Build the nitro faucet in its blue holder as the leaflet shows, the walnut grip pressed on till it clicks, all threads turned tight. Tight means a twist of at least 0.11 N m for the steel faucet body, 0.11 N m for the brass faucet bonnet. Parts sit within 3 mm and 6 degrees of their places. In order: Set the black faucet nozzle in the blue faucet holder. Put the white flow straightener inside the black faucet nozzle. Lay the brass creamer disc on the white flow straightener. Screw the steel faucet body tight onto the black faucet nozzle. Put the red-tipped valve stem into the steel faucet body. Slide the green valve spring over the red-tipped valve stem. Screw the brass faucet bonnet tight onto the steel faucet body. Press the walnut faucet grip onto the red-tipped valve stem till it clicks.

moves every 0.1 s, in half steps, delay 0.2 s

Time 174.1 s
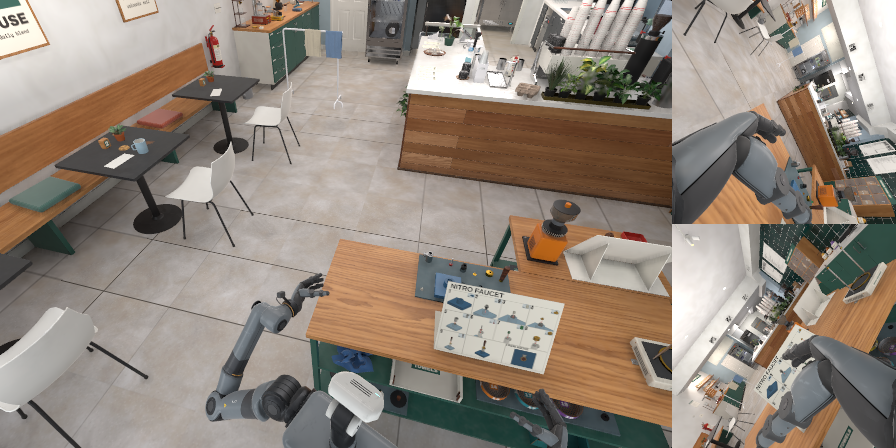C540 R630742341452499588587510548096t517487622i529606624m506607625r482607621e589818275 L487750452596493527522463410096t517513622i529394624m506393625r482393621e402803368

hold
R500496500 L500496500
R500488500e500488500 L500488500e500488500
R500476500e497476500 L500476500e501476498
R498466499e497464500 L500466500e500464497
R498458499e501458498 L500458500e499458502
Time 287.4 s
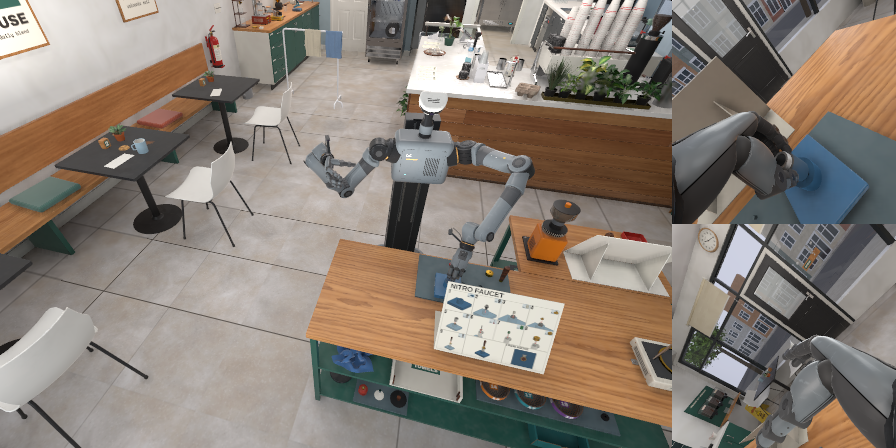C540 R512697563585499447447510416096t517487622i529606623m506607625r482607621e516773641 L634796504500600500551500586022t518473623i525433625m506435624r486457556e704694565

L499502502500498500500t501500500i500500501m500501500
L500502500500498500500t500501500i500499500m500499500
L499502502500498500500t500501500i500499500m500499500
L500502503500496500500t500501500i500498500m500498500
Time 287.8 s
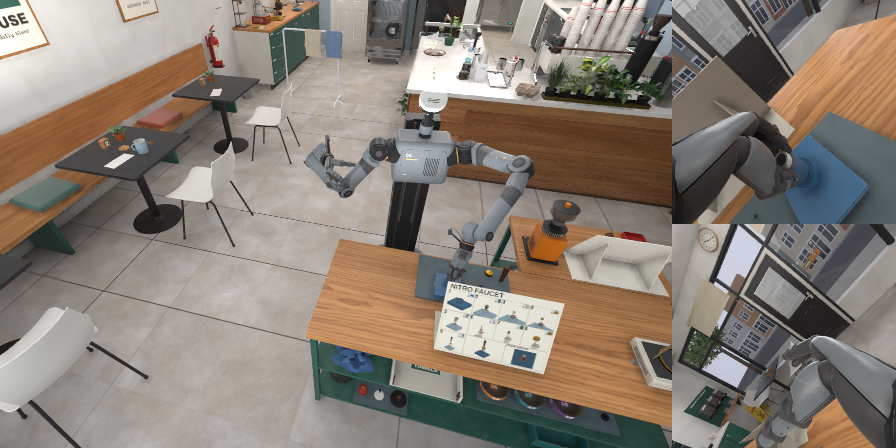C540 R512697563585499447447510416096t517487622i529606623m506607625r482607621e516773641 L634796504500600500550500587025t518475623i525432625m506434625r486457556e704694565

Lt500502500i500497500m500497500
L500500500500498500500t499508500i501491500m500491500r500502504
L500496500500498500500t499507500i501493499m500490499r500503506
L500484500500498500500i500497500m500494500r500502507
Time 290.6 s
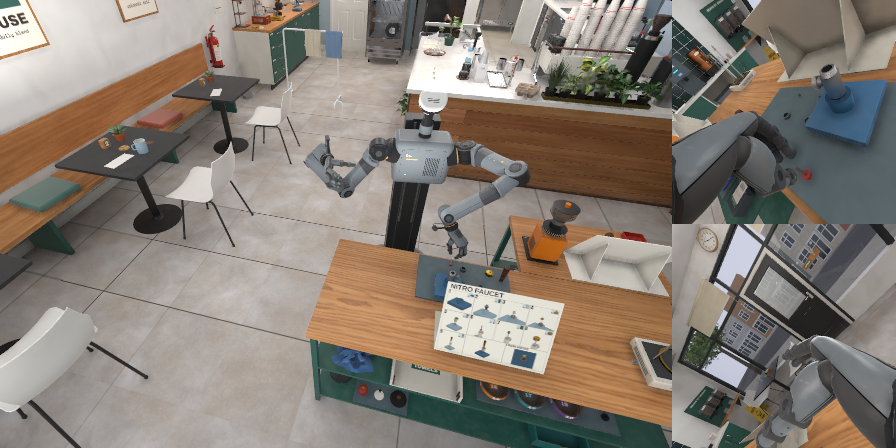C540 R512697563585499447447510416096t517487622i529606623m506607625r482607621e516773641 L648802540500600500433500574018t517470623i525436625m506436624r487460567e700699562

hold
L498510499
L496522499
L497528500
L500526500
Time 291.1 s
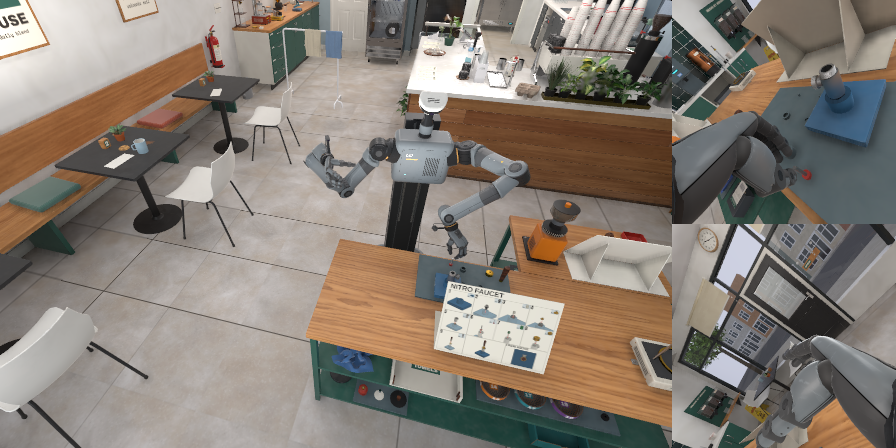C540 R512697563585499447447510416096t517487622i529606623m506607625r482607621e516773641 L648802540500600500433500574018t517470623i525436625m506436624r487460567e700699562

L500524500
L502520501
L500510500
L500502500
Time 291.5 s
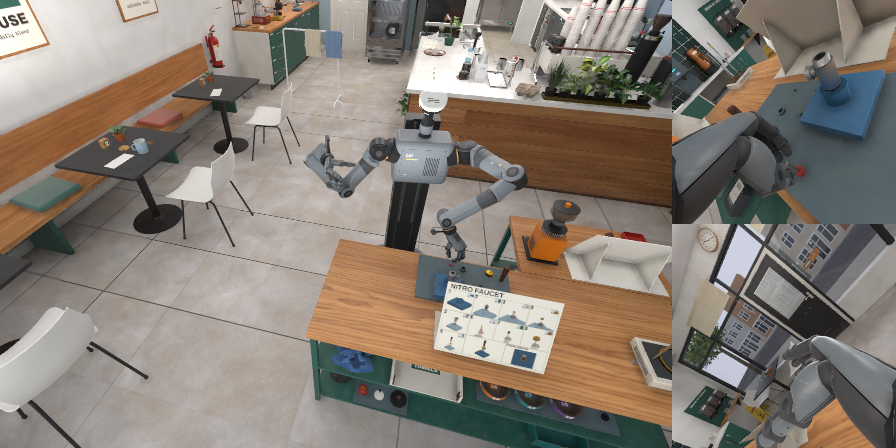C540 R512697563585499447447510416096t517487622i529606623m506607625r482607621e516773641 L648808540501600500433500574018t517470623i525436625m506436624r487460567e697703560

hold
Lt500498500i500502500m500503500
Lt500496500i500505500m500505500
Lm500505500
Lt500496500i500505500m500505500
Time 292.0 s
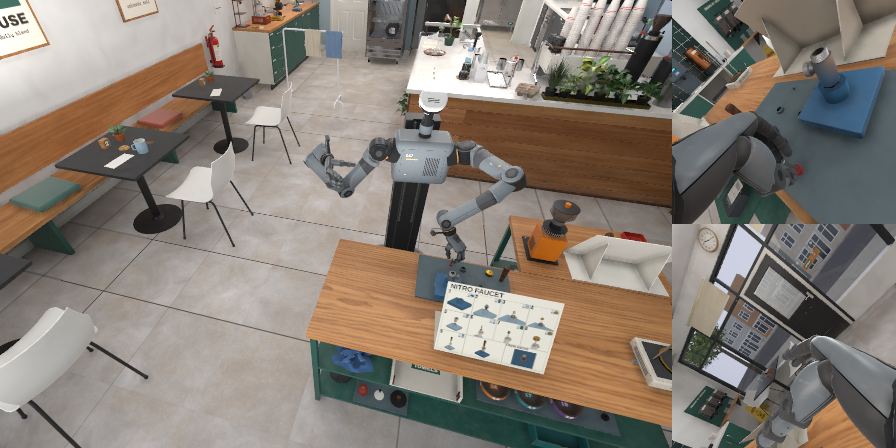C540 R512697563585499447447510416096t517487622i529606623m506607625r482607621e516773641 L648810540500600500433500574016t517469623i525437625m506437625r487460567e697704560

Lt500497500i500505500m500505500
Lt500497500i500505500m500505500
Lt500496500i499505500m500505500
Lt500496500i500505500m500504500
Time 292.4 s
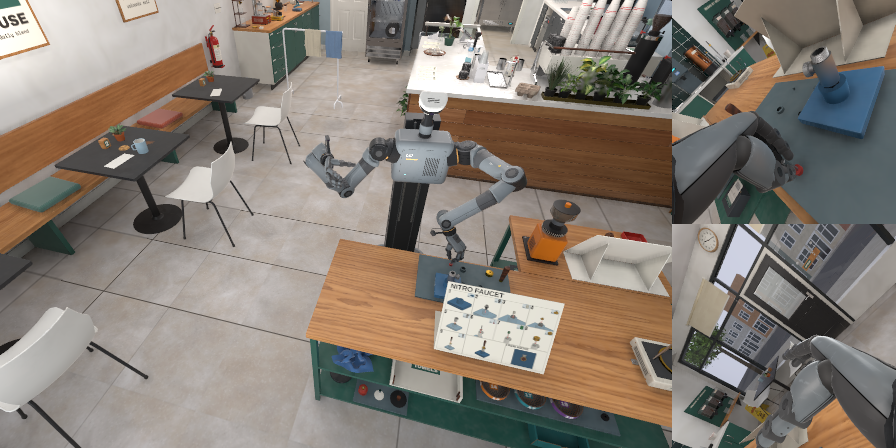C540 R512697563585499447447510416096t517487622i529606623m506607625r482607621e516773641 L648810540500600500433500574005t517465623i524443625m506444625r487460567e697704560

Lt500496500
Lt500498499i500502499m500501499
Lt500495498i500503498m500503498r500500497
hold
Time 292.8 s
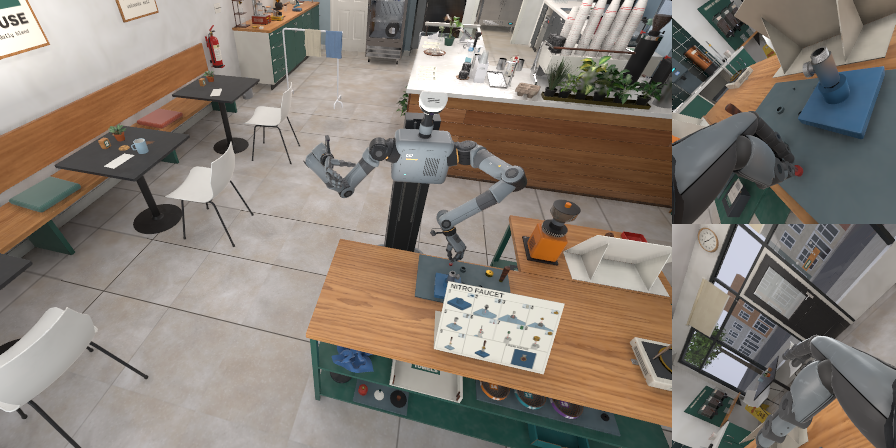C540 R512697563585499447447510416096t517487622i529606623m506607625r482607621e516773641 L648810540500600500433500574000t517462624i524447625m506447625r487460567e697704560

Lt501494499i500503499m500504499r500500497
L500498500r500500497
L500486500499498502500r500500497
L498472496499492502500t500495498i500504499r500500497
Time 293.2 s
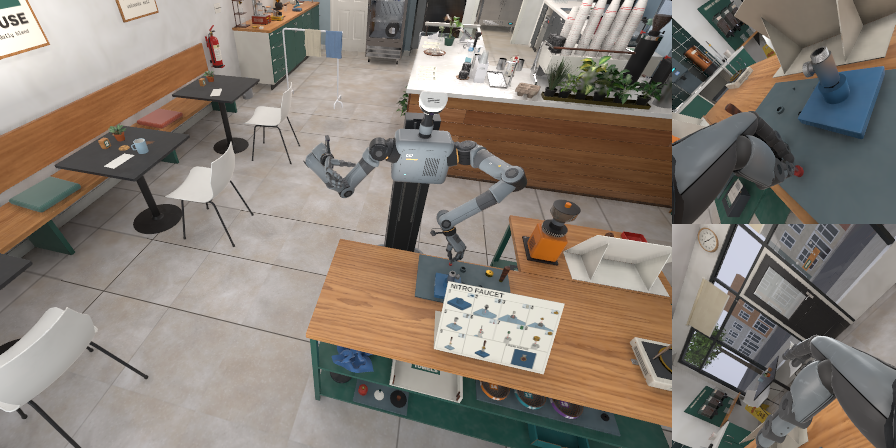C540 R512697563585499447447510416096t517487622i529606623m506607625r482607621e516773641 L648810540500600500433500574000t517461623i524448624m506448625r487460563e697704560

L493458483500486500500
L488448465500482500500t500495498r500499498
L480444445500480500500
L475440431500480500500
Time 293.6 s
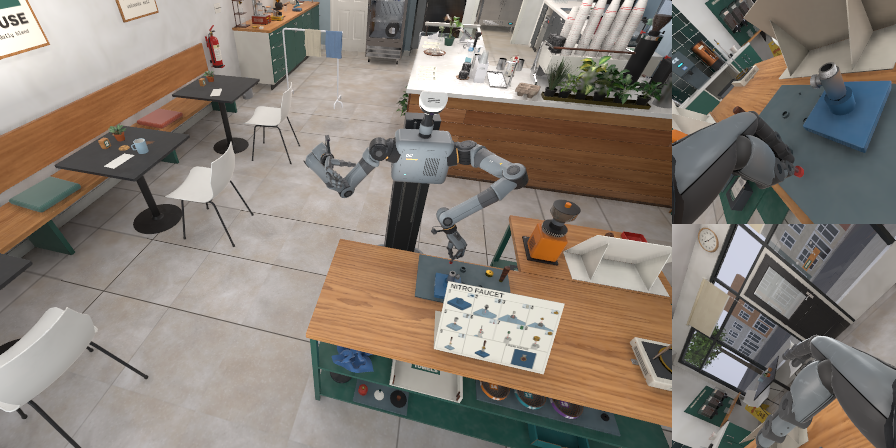C540 R512697563585499447447510416096t517487622i529606623m506607625r482607621e516773641 L646801536500600499426500568000t517461623i524449624m506448625r487459560e698700561

L471438426500480500500r500499499
L471440423500482500500
L472442424500482500500
L473444427500480500500
